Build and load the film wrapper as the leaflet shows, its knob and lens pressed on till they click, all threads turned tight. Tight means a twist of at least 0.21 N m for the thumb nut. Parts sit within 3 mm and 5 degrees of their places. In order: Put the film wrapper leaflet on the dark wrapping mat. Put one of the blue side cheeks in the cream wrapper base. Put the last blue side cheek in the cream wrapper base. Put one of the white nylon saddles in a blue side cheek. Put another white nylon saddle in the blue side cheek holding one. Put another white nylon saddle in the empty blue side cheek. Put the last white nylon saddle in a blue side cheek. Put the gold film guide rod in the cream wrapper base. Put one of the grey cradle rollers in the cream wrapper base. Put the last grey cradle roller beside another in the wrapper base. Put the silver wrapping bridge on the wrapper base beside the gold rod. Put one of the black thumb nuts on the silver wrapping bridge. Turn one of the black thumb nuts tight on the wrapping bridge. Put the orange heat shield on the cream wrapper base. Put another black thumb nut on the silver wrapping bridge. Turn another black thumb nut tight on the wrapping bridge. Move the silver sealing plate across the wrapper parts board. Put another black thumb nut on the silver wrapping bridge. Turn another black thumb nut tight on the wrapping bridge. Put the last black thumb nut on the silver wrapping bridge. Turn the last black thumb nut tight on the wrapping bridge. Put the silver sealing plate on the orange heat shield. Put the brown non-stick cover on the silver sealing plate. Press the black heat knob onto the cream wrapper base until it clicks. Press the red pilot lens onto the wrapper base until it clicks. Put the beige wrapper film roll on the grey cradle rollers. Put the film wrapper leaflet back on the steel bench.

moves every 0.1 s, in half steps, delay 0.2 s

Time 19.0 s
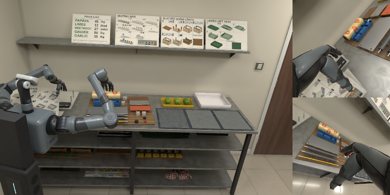C525 R429689659500600500523500597096t517487622i529606624m506607625r482607621e453694567 L327714703500600501476501403096t517513622i529394623m506393625r482393621e240691650

hold
R500496500 L500496500
R500484500e500484500 L500484500e500484500
R500468500e499468498 L500468500e500468500
R499454498e499460504 L499456498e500460500
R499450498e500458506 L499450498e503458501
R500450500e499454503 L500450500e500454500
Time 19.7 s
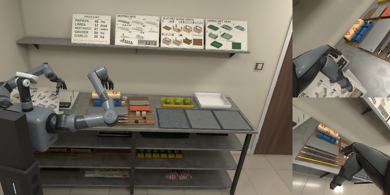C525 R429684659500600500523500597096t517487622i529606624m506607625r482607621e453690567 L327709703500600501476501403096t517513622i529394623m506393625r482393621e240688650

R500462500e500460500 L500460500e500460500
R500462500e500462500 L500462500e500460500
R500462500e500460500 L500462500e500460500
R500458500e500458500 L500458500e500460500
R500458500e500458500 L500458500e500460500
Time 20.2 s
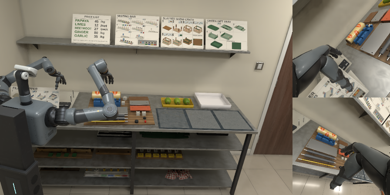C525 R429672659500600500523500597096t517487622i529606624m506607625r482607621e453679568 L327697703500600501476501403096t517513622i529394623m506393625r482393621e240676650

R499460498e499460498 L500460500e500460500
R499470498e501466496 L500470500e497466499
R500484500e502474493 L500484500e497474499
hold
hold
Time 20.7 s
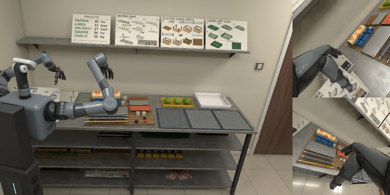C525 R429662659500600500523500597096t517487622i529606624m506607625r482607621e453668567 L327687703500600501476501403096t517513622i529394623m506393625r482393621e240666650

hold
hold
L499494498
L499482498
L500468500
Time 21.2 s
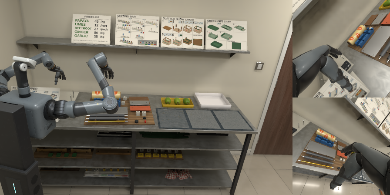C525 R429662659500600500523500597096t517487622i529606623m506607625r482607621e453667567 L327687703500600501476501403096t517513622i529394623m506393625r482393621e240664650

L504454499
L507448496
L512464490
L515484489
L510494493
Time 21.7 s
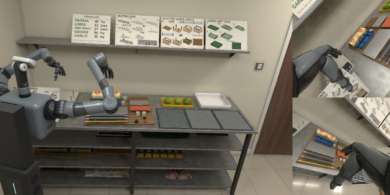C525 R429662659500600500523500597096t517487622i529606623m506607625r482607621e453667567 L328677702500600501476501403096t517513622i529394623m506393625r482393621e242661650

hold
hold
L500486500
L500474500
L500468500
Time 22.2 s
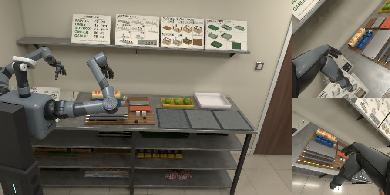C525 R429662659500600500523500597096t517487622i529606623m506607625r482607621e453667567 L330675701500600501476501403096t517513622i529394623m506393625r482393621e244660651

L502468499
L500474500
L499482498
L497490499
hold
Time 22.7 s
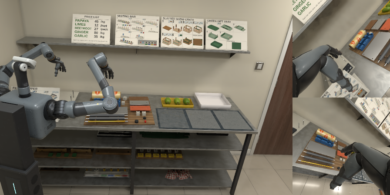C525 R429662659500600500523500597096t517487622i529606624m506607625r482607621e453667567 L330668701500600501476501403096t517513622i529394623m506393625r482393621e246656651

hold
hold
R500496500 L500496500
R500484500e501486502 L500486500e503488501
R500470500e500470500 L500472500e501472502
R499456498e500456500 L500458500e500458500
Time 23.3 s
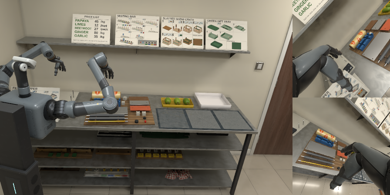C525 R429662659500600500523500597096t517487622i529606623m506607625r482607621e453667567 L330667701500600501476501403096t517513622i529394623m506393625r482393621e246656651

R497448499e499454504 L499448498e502454499
R499450498e500456506 L499448498e504456501
R500454500e501458502 L500452500e502456499
R500462500e499460498 L500462500e500460500
R500462500e500462500 L500462500e500462500
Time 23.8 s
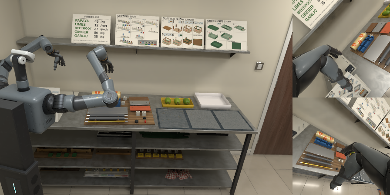C525 R429649659500600500523500597096t517487622i529606623m506607625r482607621e453656568 L330654701500600501476501403096t517513622i529394623m506393625r482393621e247646651

R500462500e500462500 L500462500e500462500
R500462500e500462500 L500464500e500462500
R499462498e500462500 L499464498e500462500
R500464500e499462498 L500464500e498462501
R500474500e502466493 L500472500e496466499
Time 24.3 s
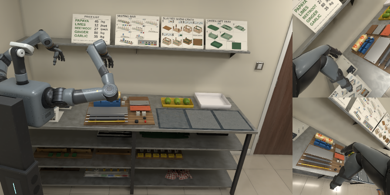C525 R429639659500600500523500597096t517487622i529606623m506607625r482607621e453646568 L330644701500600501476501403096t517513622i529394623m506393625r482393621e247635651

hold
hold
hold
hold
hold
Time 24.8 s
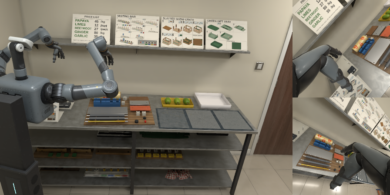C525 R429634659500600500523500597096t517487622i529606623m506607625r482607621e453639567 L330639701500600501476501403096t517513622i529394623m506393625r482393621e246628651

hold
L501500497499500498500
L507502496498500494500
L514504491495498489500
L523506487490498482500e498506501
L532506482486498475500e496506499
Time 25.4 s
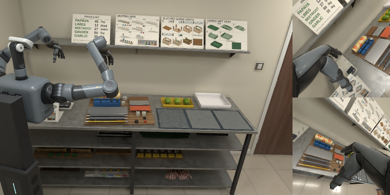C525 R429634659500600500523500597096t517487622i529606623m506607625r482607621e453639567 L331640701502600500476501403096t517513622i529394623m506393625r482393621e246629651

L537506476480496469500e494512500
L541504471476494463500e494520502
L548500466470490457500e492522500
L551494461464488452500e491520499
L552484459457486448500e491522499
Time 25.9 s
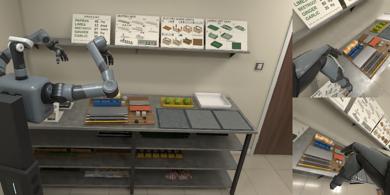C525 R429634659500600500523500597096t517487622i529606623m506607625r482607621e453639567 L340641695527595485479491403096t517513622i529394623m506393625r482393621e245632652

L550474459447482443500e491526499
L547462462437478440500e489528497
L541450469429476438500e489532497
L533438477420474437500e491534497
L520430490408472438500e486536494
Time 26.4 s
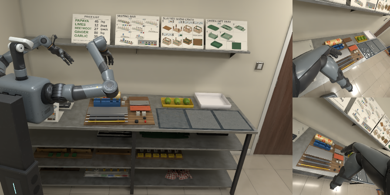C525 R429634659500600500523500597096t517487622i529606623m506607625r482607621e453640567 L356635683570557457481458411096t517513622i529394623m506393625r482393621e243638651

L507424508398470439500e485538492
L492424530387470439500e482540489
L480432550379472441500e484542488
L475444560372478445500e486532490
L484464555368486451500e492520494
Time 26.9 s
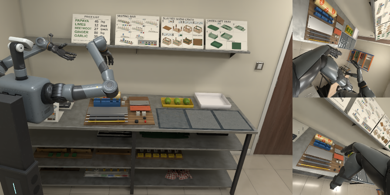C525 R429634659500600500523500597096t517487622i529606623m506607625r482607621e453639567 L361613682590471468461415466096t517513622i529394623m506393625r482393621e239647650

L500486546362492459500e497508499
L511508543358496466500e500502500
L515532543355500469500e500500500
L517558543351500473500e500500500
L516582539348498476500e501496502
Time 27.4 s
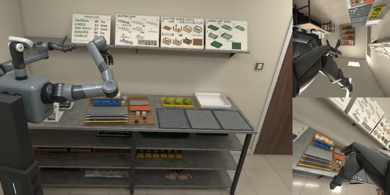C525 R429634659500600500523500597096t517487622i529606623m506607625r482607621e453639567 L358604699571446545430454555096t517513622i529394623m506393625r482393621e237651648

L516602531347494478500e497496499
L515626521346488483500
L507664515351476492500
L485696513373462508500
L460686514398452517500
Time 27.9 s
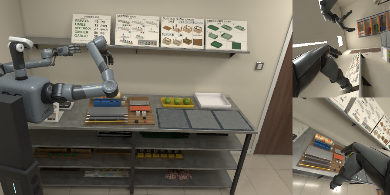C525 R429634659500600500523500597096t517487622i529606623m506607625r482607621e453639567 L363631710564530571429557541096t517513622i529394623m506393625r482393621e237651648

L445638513409444511500
L442594509413438502500
L444568503415434495500
L446556496421432495500
L448552487428432497500e501518497
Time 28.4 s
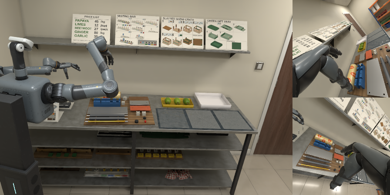C525 R429634659500600500523500597096t517487622i529606623m506607625r482607621e453639567 L352675713538588530431548445096t517513622i529394623m506393625r482393621e235655647

L448550480433434500500e501520497
L447546477440436502500e501516497
L447540472447440504500e501514497
L450532467452442506500e502508499
L452528467457446511500e502508499
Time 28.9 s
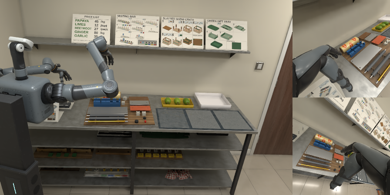C525 R429634659500600500523500597096t517487622i529606623m506607625r482607621e453639567 L337690707535593488484494401096t517513622i529394623m506393625r482393621e235659646

L455522468464452513500e502508499
L457518469469456514500e502508499
L460516471473460513500e501512497
L465510473477466513500e502506499
L470508476481472512500e502506499
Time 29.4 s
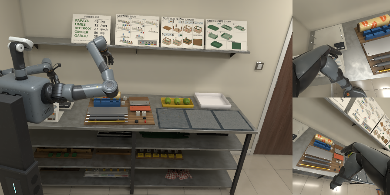C525 R429634659500600500523500597096t517487622i529606623m506607625r482607621e453639567 L324698698538588471533458416096t517513622i529394623m506393625r482393621e235662645

L475504480485476511500e502506499
L478502484488482510500e502506499
L484500488492486509500
L489500491494490506500
L492500496
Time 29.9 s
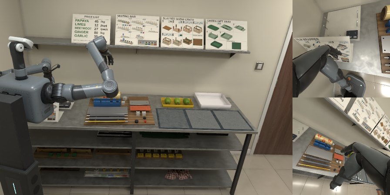C525 R429634659500600500523500597096t517487622i529606623m506607625r482607621e453639566 L316700691537586466558450436096t517513622i529394623m506393625r482393621e235664644

L496500499499498503500
hold
hold
hold
Re500522519
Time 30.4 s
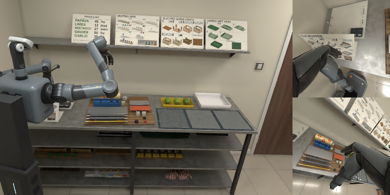C525 R429634659500600500523500597096t517487622i529606623m506607625r482607621e453639567 L314701690536587466563450441096t517513622i529394623m506393625r482393621e235664645

Re497542539
Re495548545
Re491548545
R500500500e486548550
Re487534540
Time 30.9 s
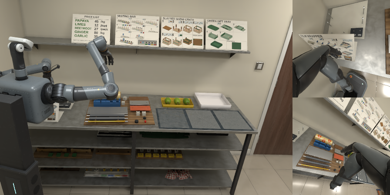C525 R429634659500600500523500597096t517487622i529606623m506607625r482607621e452646573 L314701690536587466563450441096t517513622i529394623m506393625r482393621e235664645

R499500498
hold
hold
hold
hold
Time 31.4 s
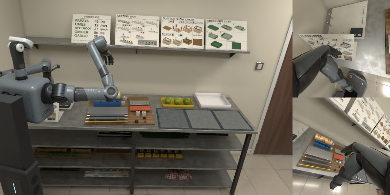C525 R429634659500600500523500597096t517487622i529606623m506607625r482607621e450653580 L314701690536587466563450441096t517513622i529394623m506393625r482393621e235664645

R499516498e505500482 L500506500t500495501i499505501m500506500r501506500
R497536497e512498457 L500514500t500489502i499511501m500511500r501511500e496492499
R494558494e514498437 L499514498i499511501m500512500r501512500e494488500
R493576492e510516438 L499510498t500488500i499512500m500512500r501512500e494488500
R493592490 Lt500489500i499512500m500512500r501512500
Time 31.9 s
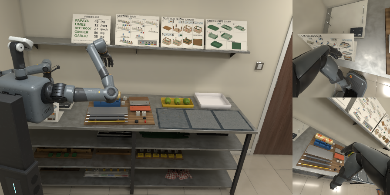C525 R429640659501600500523500597096t517487622i529606623m506607625r482607621e451653576 L314703690536587465563450441087t517506624i528402625m506401625r483401621e235664645

R493604490 L500502500t500490500i499512500m500512500r501512500
R491608490500502500500 Lt500488500i499512500m500512500r501512500
R491606490 Lt500488500i499510500m500511500r501511500
R490606488e483562459 Lt500490500i500505500m500505500r500505500
R490604488e480560462 Lt500498500i500503500m500504500r500504500
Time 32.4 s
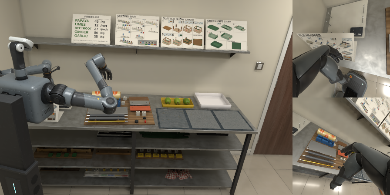C525 R426666656500600500523500597096t517487622i529606623m506607625r482607621e452664561 L314704690536587465563450441053t517489624i527420625m506419625r484419621e234662645

R491592490 Lt500498500m500502500
R493578492 Lt500497499i500504499
R496556493 Lt500499500i500501500
R497536497 Lt500496500i500502500m500502500
R497516499 Lt500501500i500499500m500501500
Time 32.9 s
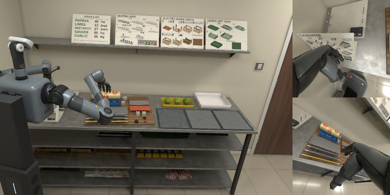C525 R424691653500600500523500597096t517487622i529606623m506607625r482607621e447677550 L314704690536587466563450441039t517481623i526426624m506425625r485425621e234662645

Li500499500m500499500
R500500500 Lm500499500
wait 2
B500500496
B500500489
B500500479
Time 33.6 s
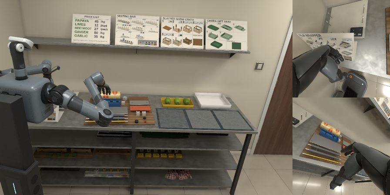C525 R424694653500600500523500597096t517487622i529606623m506607625r482607621e446679548 L314704690536587466563450441040t517482623i526425625m506425625r485425621e234662645

R501500497 L502500499 B500500470
R503500497 L504500499 B500500462
B500500455
B500500449
R502500499500502500500 L502500499 B500500443
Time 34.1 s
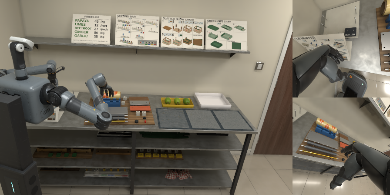C525 R432694644500600500531500595096t517487622i529606623m506607625r482607621e446679538 L326704690533587463558450436040t517482623i526425625m506425625r485425621e242662652

B500500437
R501500497 L502498499500502500500 B500500432
B500500427
B500500423
B500500420
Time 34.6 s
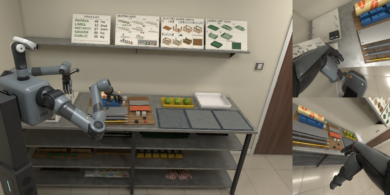C525 R450694618500600500552500585096t517487622i529606623m506607625r482607621e440679511 L356704686524587456542450424040t517482623i526425625m506425625r485425621e266662667

B500500418
B500500416
B500500415
B500500416
B500500417
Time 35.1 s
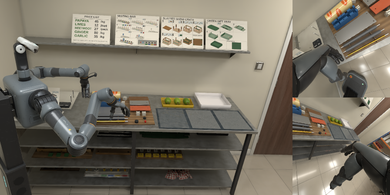C525 R464694577500600500575500566096t517487622i529606623m506607625r482607621e422679478 L395704670510587451517450415040t517482623i526425625m506425625r485425621e303662678

B500500420
B500500423
B500500427
B500500431
B500500436
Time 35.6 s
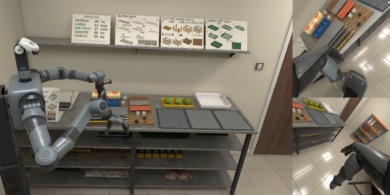C525 R465694533500600500591500540096t517487622i529606623m506607625r482607621e395679451 L427704642494587450491450414040t517482623i526425625m506425625r485425621e342662678

B500500442
B500500449
B500500456
R500498504 B500500464
L498500504 B500500472
